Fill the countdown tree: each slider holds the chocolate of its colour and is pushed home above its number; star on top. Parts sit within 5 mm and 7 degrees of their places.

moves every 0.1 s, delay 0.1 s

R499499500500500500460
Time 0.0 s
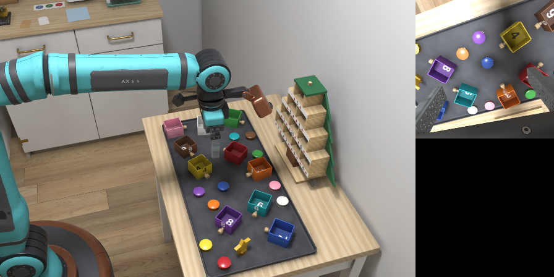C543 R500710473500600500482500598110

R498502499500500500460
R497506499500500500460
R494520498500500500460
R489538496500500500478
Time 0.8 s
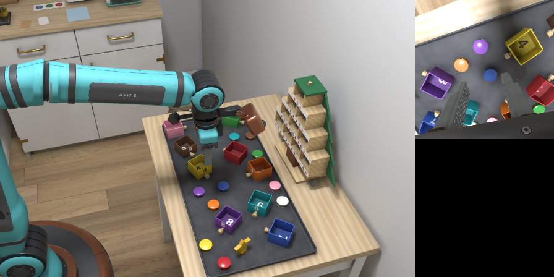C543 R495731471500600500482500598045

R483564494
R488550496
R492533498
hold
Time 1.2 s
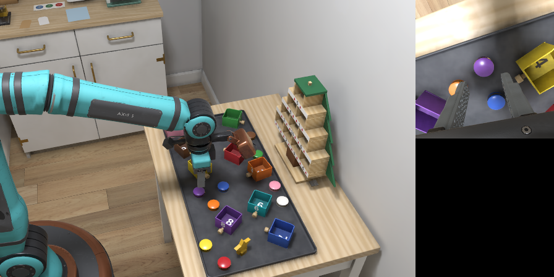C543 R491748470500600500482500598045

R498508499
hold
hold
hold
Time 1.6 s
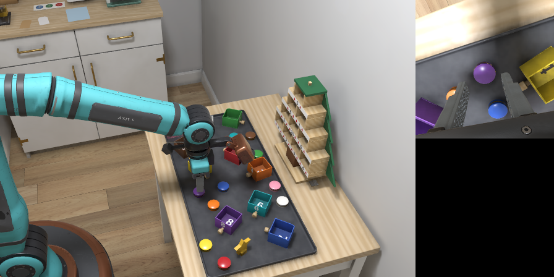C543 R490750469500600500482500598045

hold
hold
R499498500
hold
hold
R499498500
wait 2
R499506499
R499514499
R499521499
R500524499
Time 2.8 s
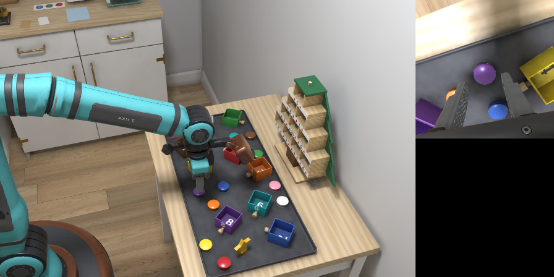C543 R490752469500600500482500598045

R500519500
R499514500
hold
hold
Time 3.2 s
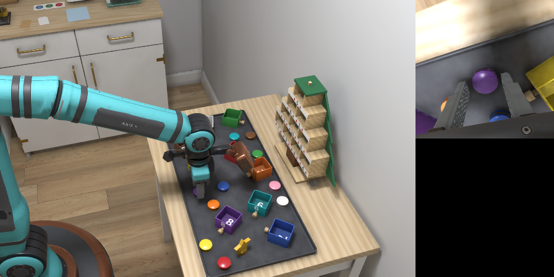C543 R490758469500600500482500598045

hold
R500499500500500500487
hold
hold
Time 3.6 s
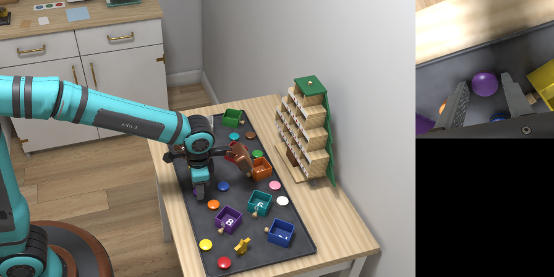C543 R490759469500600500482500598034

hold
R499498499
R499494499
R499487499
R499472500
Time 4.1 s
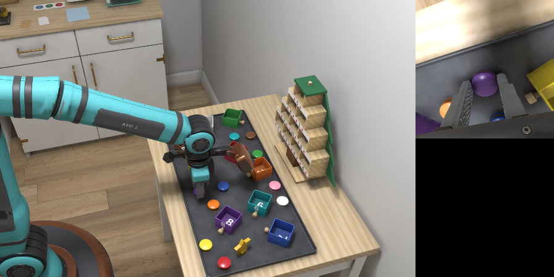C543 R490758469500600500482500598034

R500459498500500499500
R505455492500501498500
R513460483500502496500
R525473467501504493500
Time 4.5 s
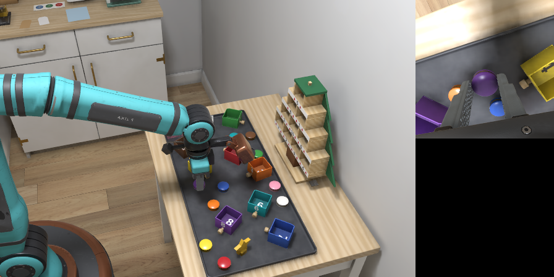C543 R492746468501600500482500598034

R537484453502505490500
R544493442502506488500
R548498438502506487500
R543506444501506488500
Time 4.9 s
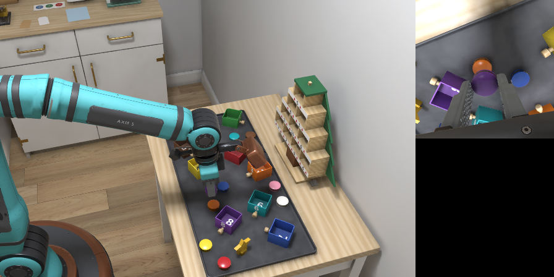C543 R503743453511599502488500599034

R535514454500505490500
R522519469
R512520483
R505515493
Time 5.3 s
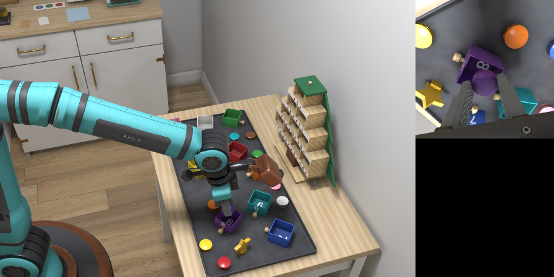C543 R512747442519598502492500600034

R501508497500500498500
R500503499
R499500499500500499500
hold
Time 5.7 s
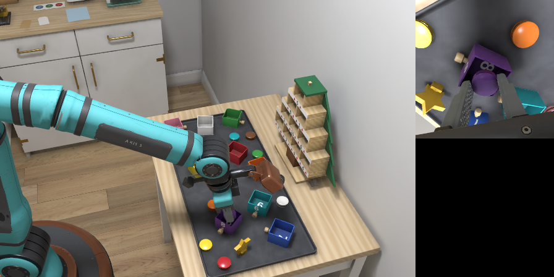C543 R512750441521598502492500600034

hold
R500501501
R501502502500501500500
R501504502
R500505501
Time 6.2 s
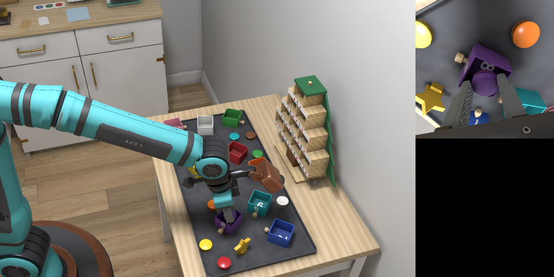C543 R513750441521598501492500600034

R498505500
R496504500500500501500
R496505500499500507500
R497506500499500514500
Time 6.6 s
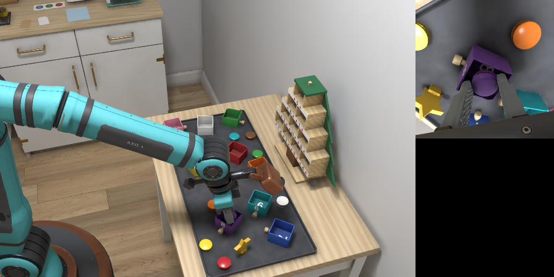C543 R512752441520598501493500600034

R499510500498500518500
R500513500499501518500
R500512501499507513500
R500509501500514507500
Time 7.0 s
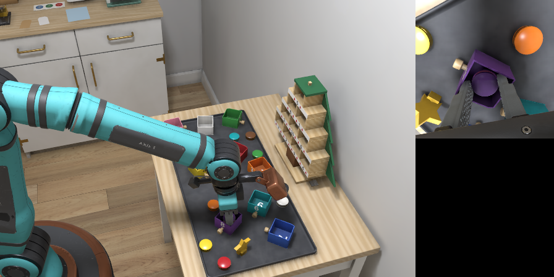C543 R512755441504600500493500600034

R499505501500523503500
R499502500500529501500
R499500500500532500500
R500499500500531500500
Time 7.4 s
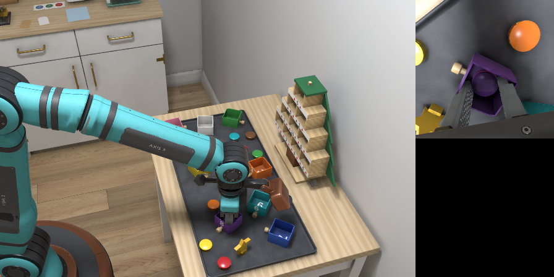C543 R512757441499600500515500599034

R499499500500526500500
R499499500500519500504
R499499500500512500500
hold
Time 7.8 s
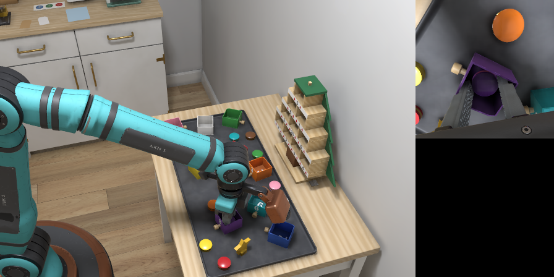C543 R512757441499600500540500591036

hold
hold
hold
R499499500500500500494
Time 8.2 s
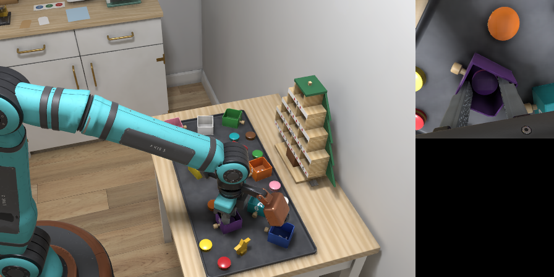C543 R512757441499600500544500590036

hold
hold
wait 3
R499494500
R499487500
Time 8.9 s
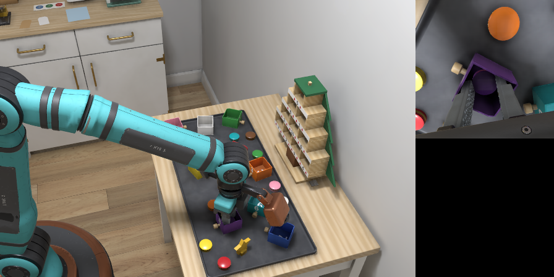C543 R512757441499600500544500590030

R499472500
R498458499499499500500
R494453494499497500500
R487456486500494500514
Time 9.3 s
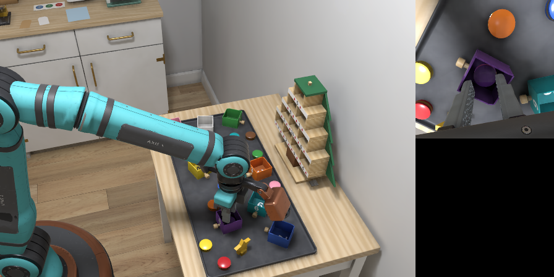C543 R512748441499600500543501590030

R475467472500488499500
R464478459500483499500
R459489453500480500500
R460498454500480500500
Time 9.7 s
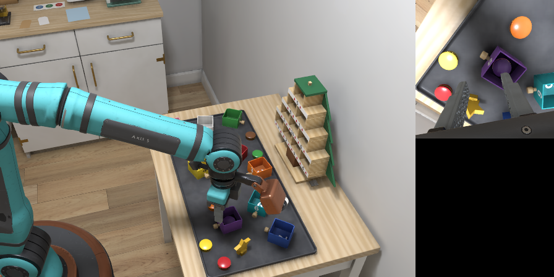C543 R504740431500600500530500595044

R469514465500485500500
R479527477500490500500
R488531488
R494528495
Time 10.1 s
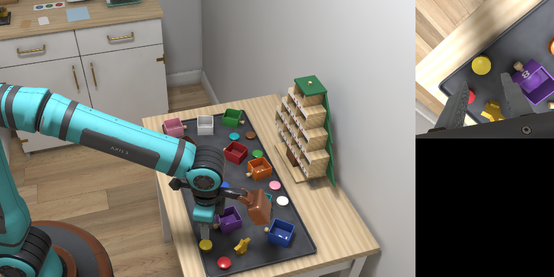C543 R496746422500600500517500599044

R498517499499499500500
R498509500
hold
hold
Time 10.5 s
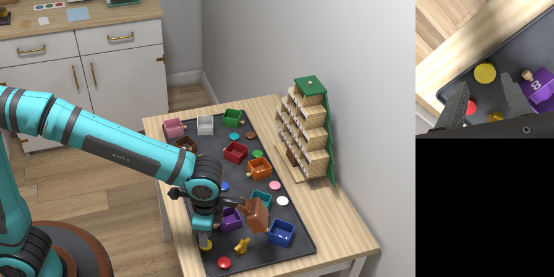C543 R496750422500600499516501599044

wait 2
R500506500
R500513500
R500520500
R500523500501500500500
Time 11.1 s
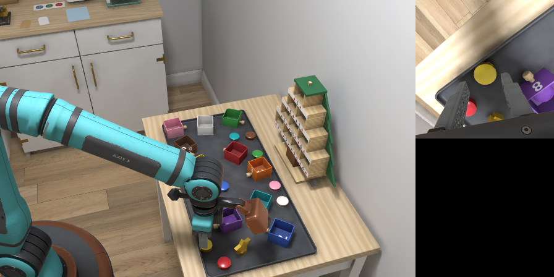C543 R496752422500600499516501599044

R499519501
R499514501
hold
hold
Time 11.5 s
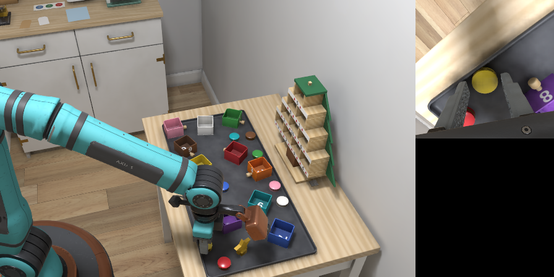C543 R496758422500600500516500599044

hold
R499499500500500500487
hold
hold
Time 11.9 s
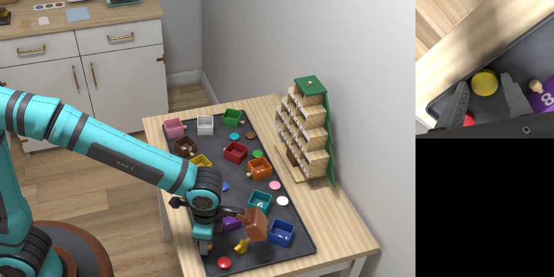C543 R496759422500600500516500599034

hold
R500498500
R499493500
R499485500
R499468500
R499453501
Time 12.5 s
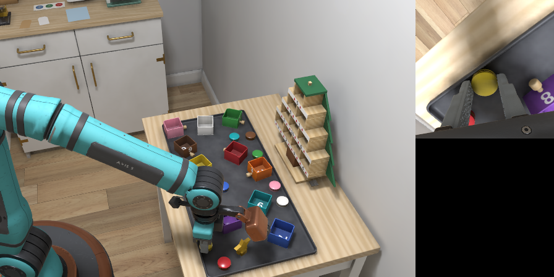C543 R496757422500600500516500599034

R499446506
R498448514500500501500
R497460532500499502500
R495474549500499504500
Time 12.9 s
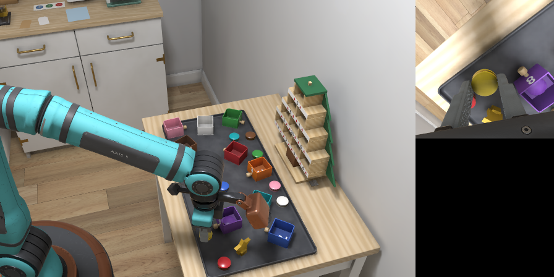C543 R496743424500600500516500599034

R494486565501498505500
R493493573501498506500
R493496577501498507500
R492498579501498507500
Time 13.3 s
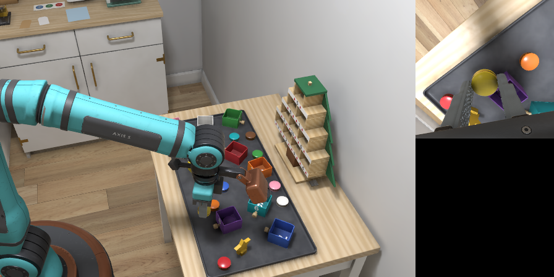C543 R495738441495600500514500599034

R492499580501498507500
R492500580501498507500
R492500579502498507500
R492500579502498507500
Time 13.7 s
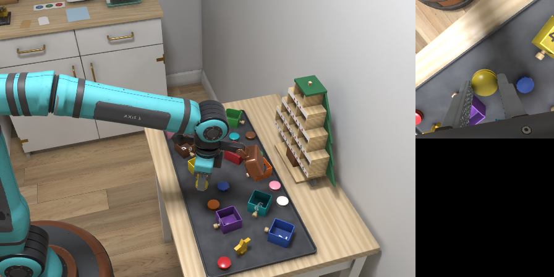C543 R493738464488599500512501599034

R492503576502499506500
R493507570501499506500
R494518555501499504500
R496530537501499503500
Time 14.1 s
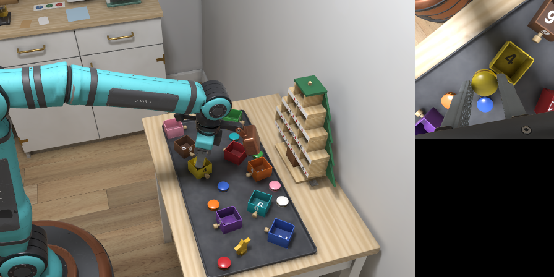C543 R491739486482598501511501599034

R498533520
R499530509
R499519503
hold
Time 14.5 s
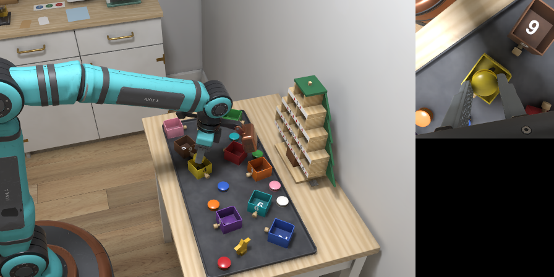C543 R491748494479598502510501600034

hold
hold
hold
hold
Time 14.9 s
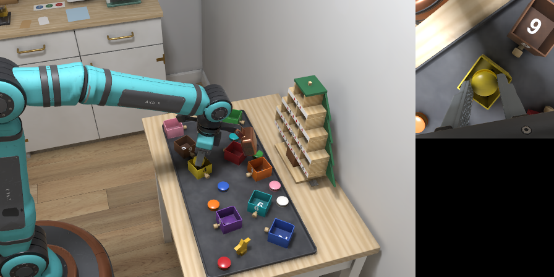C543 R490750494480598502510500600034

R499503499
R499507498
R501508498
R502506498
R502505499500500493500
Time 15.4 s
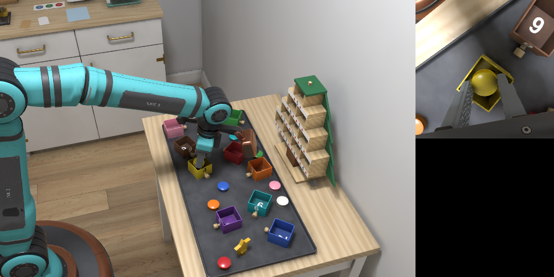C543 R491752493480598502510500600034

R501506499499500486500
R499509500498500482500
R498511500498501482500
R499512500499507488500
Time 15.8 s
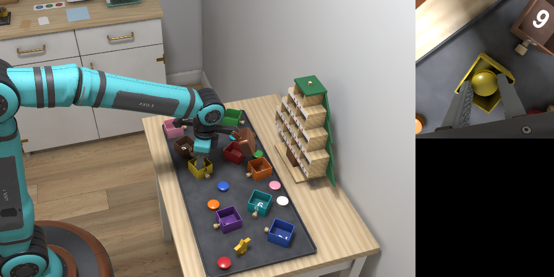C543 R491754493493600500510500599034

R499510500499515493500
R500506499500528497500
R499503499500540499500
R499500500500552499500
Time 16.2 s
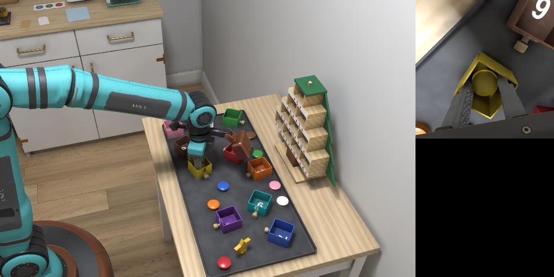C543 R491757493499600500531500595034

R499499500500560500500
R499499500499565500500
R500499499500567500500
R500499499500568500500
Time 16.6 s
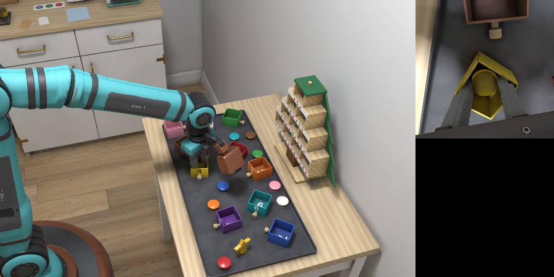C543 R491757493500600500581500559034

R499499499500567500500
R499499500500562500500
R499499500500554500500
R499499500500541500500
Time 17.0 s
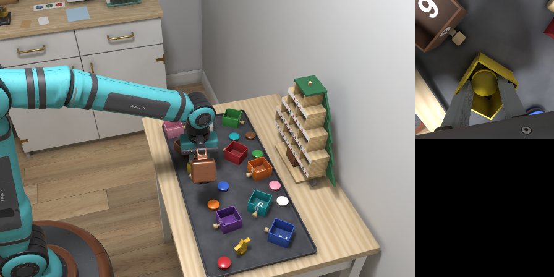C543 R491757493500600500600500497034

R500498500500530500504
R499498499500518501500
hold
R499499499
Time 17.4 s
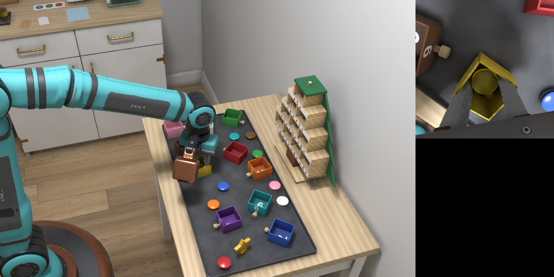C543 R491757493500600500596500472036

R500499500500501500500
R500499500
R500499500500500500494
hold
hold
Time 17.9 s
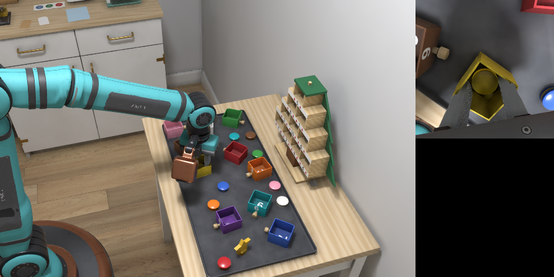C543 R491757493500600500596500471031

R499499499
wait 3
R499494500
R499487500
R499472500
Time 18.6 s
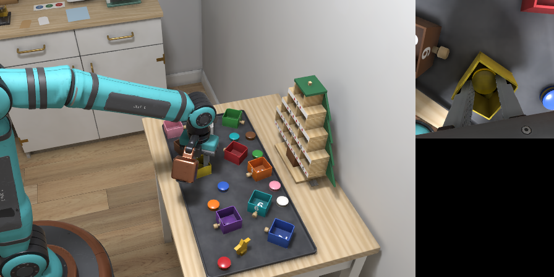C543 R491757493500600500596500471030

R500459498
R502454491
R504456482500501500514
R509468464
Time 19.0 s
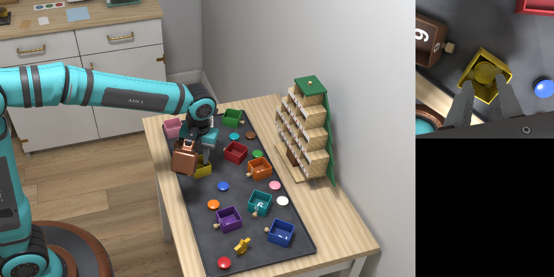C543 R491746492500600500596500471034

R515479447500502500500
R520488432500502499500
R522492424500503499500
R520496426
